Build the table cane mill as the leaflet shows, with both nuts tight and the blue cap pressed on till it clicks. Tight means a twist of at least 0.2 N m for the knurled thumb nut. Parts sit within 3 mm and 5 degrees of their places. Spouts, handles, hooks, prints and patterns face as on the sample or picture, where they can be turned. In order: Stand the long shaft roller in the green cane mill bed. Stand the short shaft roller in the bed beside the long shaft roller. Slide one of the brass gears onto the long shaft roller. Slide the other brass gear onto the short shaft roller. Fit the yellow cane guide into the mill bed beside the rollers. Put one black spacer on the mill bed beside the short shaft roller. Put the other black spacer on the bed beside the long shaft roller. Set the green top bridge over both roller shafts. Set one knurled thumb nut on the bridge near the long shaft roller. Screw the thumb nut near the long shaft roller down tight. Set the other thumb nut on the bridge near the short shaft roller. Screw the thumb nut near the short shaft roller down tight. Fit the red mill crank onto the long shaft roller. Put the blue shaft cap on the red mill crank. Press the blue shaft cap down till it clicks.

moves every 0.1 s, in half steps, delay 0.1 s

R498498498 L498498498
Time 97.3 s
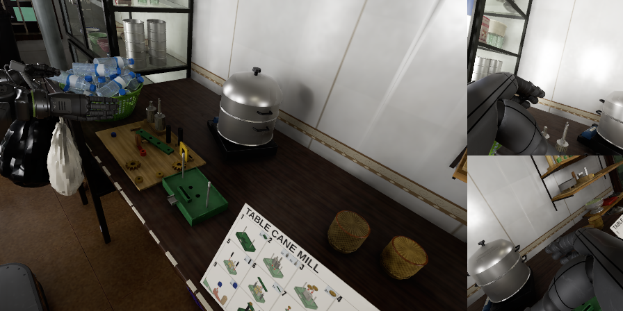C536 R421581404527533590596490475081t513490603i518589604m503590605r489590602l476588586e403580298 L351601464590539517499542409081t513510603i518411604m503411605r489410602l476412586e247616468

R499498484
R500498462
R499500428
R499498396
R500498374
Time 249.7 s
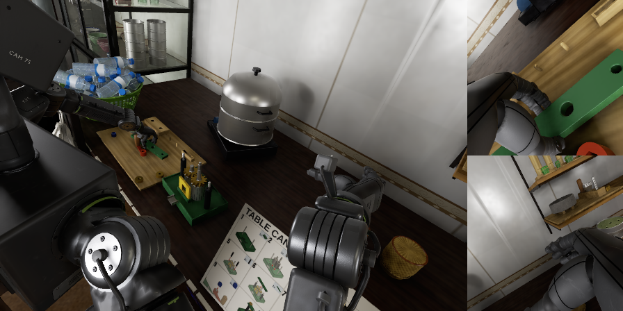C536 R557564333498533594599490505081t513490603i518589604m503590605r489590602l476588586e520613246 L423680495495600506442502418032t513482604i521438605m505438605r492466553l483467547e367598428

Lr500500498l500500498
Li497523493m500522491r500500498l500500498
hold
L500496500r500500498l500499498
L502490502
L502476504
L504456506t504459480r500499498l500499499
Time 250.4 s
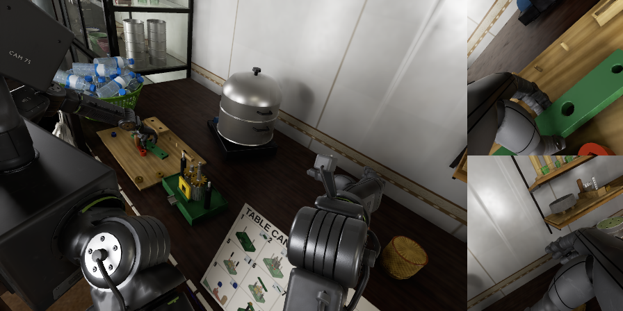C536 R557564333498533594599490505081t513490603i518589604m503590605r489590602l476588586e520613246 L423680495494600506442502418032t513482604i521438605m506438605r492467549l482466544e367597428

L506426504e488458501
L510394493
L518382475502502500500
L533384454500506500500
L548396435498508498500r500499499l500500499
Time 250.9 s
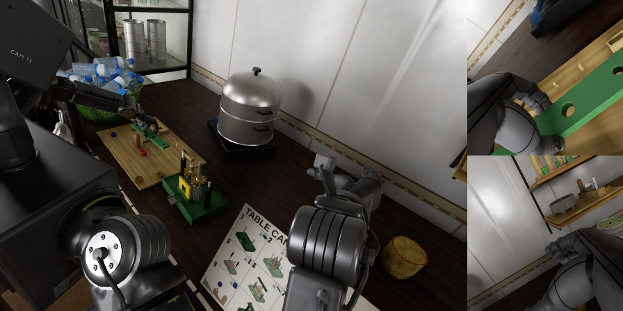C536 R557564333498533594599490505081t513490603i518589604m503590605r489590602l476588586e520613246 L425663494495600507442502419032t513482604i521438605m506438605r492466548l482465543e363589428

L559406422498510498500e488454495
L567414414498510498500e500458498
L572416411498510498500e508462499
L574420411496510498500e518460501
L577424413496510498500e526462502
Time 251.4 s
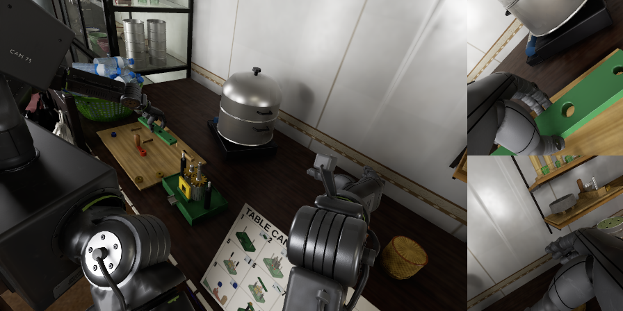C536 R557564333498533594599490505081t513490603i518589604m503590605r489590602l476588586e520613246 L441643475496600505436502423032t513482604i521438605m506438605r492465547l482465542e360578427

L578430411496510498500e536462504
L580436411498510498500e544468505
L580442409498512498500e550468505
L582448407496512498500e556470504
L582454405496512498500e564474504
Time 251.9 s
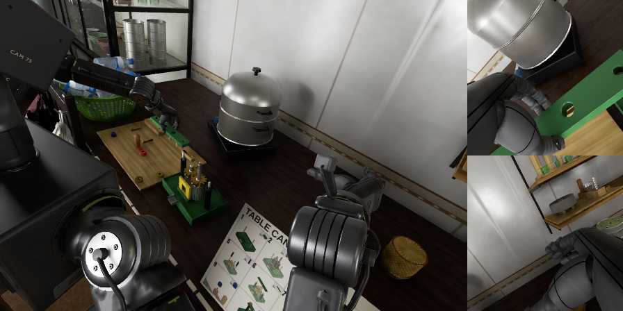C536 R557564333498533594599490505081t513490603i518589604m503590605r489590602l476588586e520613246 L459631456498600503430501429032t513482604i521438605m507438605r492465547l482465542e369571427

L584462402496512498500e570474502
L584468402498512498500e576478499
L584472402498512498500e582480497
L582482405498512498500e584486495
L578498409496510498500e584494493
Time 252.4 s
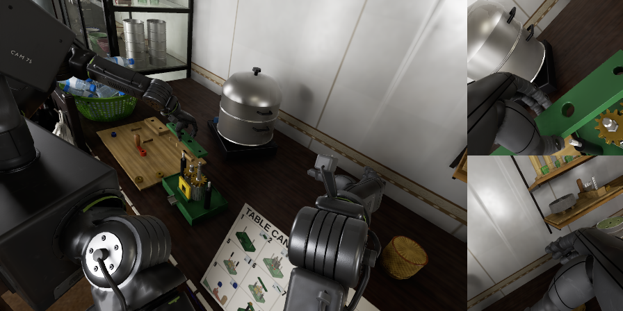C536 R557564333498533594599490505081t513490603i518589604m503590605r489590602l476588586e520613246 L478625434498600502424500435032t512482604i521438605m507438605r492465547l482465542e386566427

L560516430498508496500t506459480r499499500e568506494
L532532460e540520499
L509534485e518520503
L498520496e508512501
Le504502500
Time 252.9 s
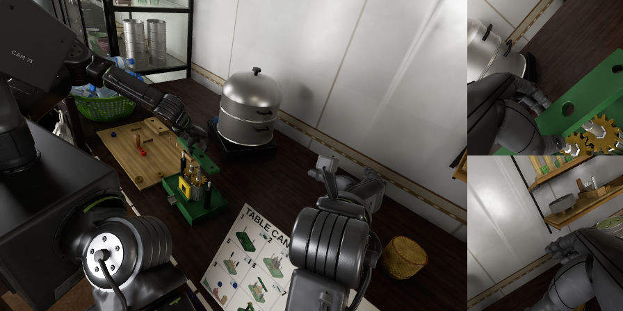C536 R557564333498533594599490505081t513490603i518589604m503590605r489590602l476588586e520613246 L486632425499600501422500438032t513482604i521438605m507438605r491464547l481465542e395569427

hold
hold
hold
hold
L494492500
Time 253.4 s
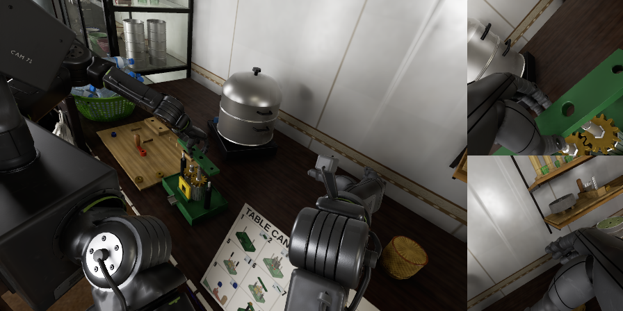C536 R557564333498533594599490505081t513490603i518589604m503590605r489590602l476588586e520613246 L486632425500600501422500438032t513482604i521438605m507438605r491464547l481465542e396569427

L494492500
L494492500
hold
L496492498
hold
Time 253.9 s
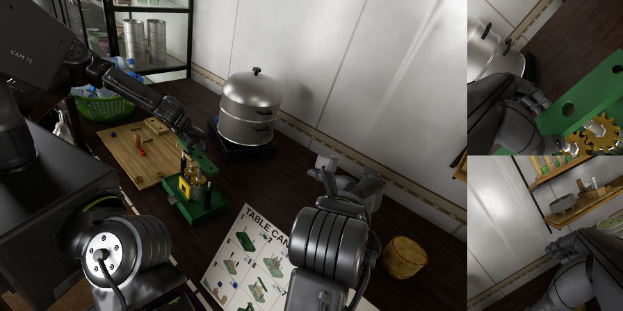C536 R557564333498533594599490505081t513490603i518589604m503590605r489590602l476588586e520613246 L486632426500600501422500438032t513482604i521438605m507438605r491464547l481465542e395569427

hold
L496494498498500504500
L498496500496502506500
L498506500
L498516500498500502500
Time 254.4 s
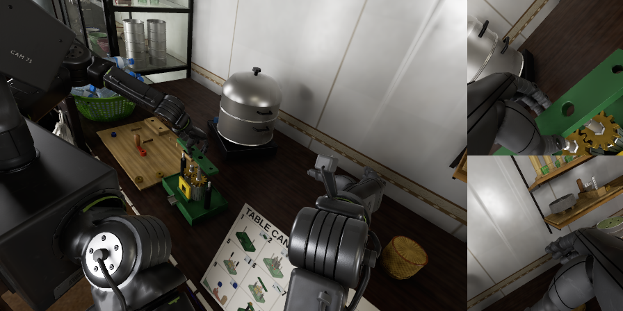C536 R557564333498533594599490505081t513490603i518589604m503590605r489590602l476588586e520613246 L486633426497600499421497439032t513482604i521438605m507438605r491464547l481465542e396569427

L496524498
L496526498
L496526498
L496524498
L498512498
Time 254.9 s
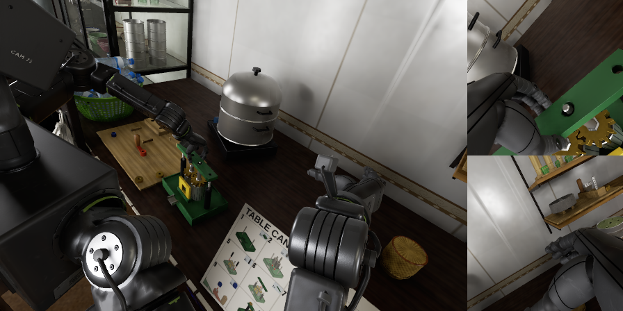C536 R557564333498533594599490505081t513490603i518589604m503590605r489590602l476588586e520613246 L486640426496600499421496438032t513482604i521438605m507438605r491464547l481465542e397573427

hold
L498494498
hold
hold
hold
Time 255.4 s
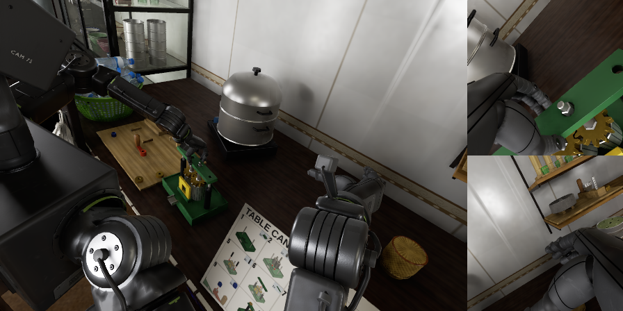C536 R557564333498533594599490505081t513490603i518589604m503590605r489590602l476588586e520613246 L486642426496600499421496438032t513482604i521438605m507438605r491464547l481465542e397574427

hold
hold
hold
L498494498e506494498
L498498498500500498500e502500500
L498504498e502502500
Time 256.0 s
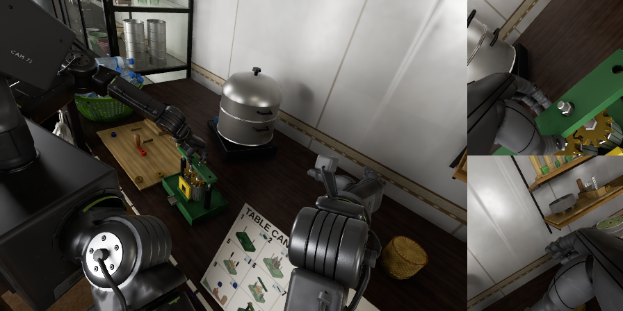C536 R557564333498533594599490505081t513490603i518589604m503590605r489590602l476588586e520613246 L486642426496600499421496438032t513482604i521438605m507438605r491464547l481465542e397574427

L496506498e504504500
L496506498
L498502498
L498498498502498498500
L498496498
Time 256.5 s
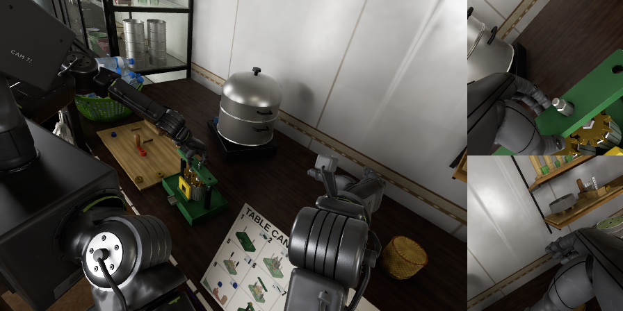C536 R557564333498533594599490505081t513490603i518589604m503590605r489590602l476588586e520613246 L486644426497600499421497438032t513482604i521438605m507438605r491464547l481465542e398575428

L498494498500500498500
L498494498500504500500
L496494498
hold
L496494498500498500500
